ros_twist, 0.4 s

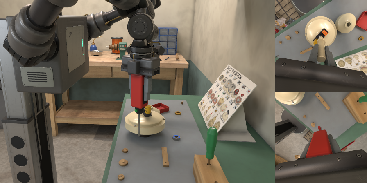R 416 -261 294, 0 0 -100, 87 -50 0, 42. L 425 3 258, 0 0 -100, 62 78 0, 18. Base. Camera 463 -957 539, -7 95 -32, 100 8 2

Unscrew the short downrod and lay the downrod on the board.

right_twist: {linear: {x: 0.000, y: 0.000, z: 0.000}, angular: {x: 0.00, y: 0.00, z: 0.00}}
right_gripper: {position: 0.030}
left_twist: {linear: {x: -0.014, y: 0.112, z: 0.038}, angular: {x: 0.00, y: 0.00, z: -0.14}}
left_gripper: {position: 0.009}
cmd_vel: {linear: {x: 0.000, y: 0.000}, angular: {z: 0.000}}
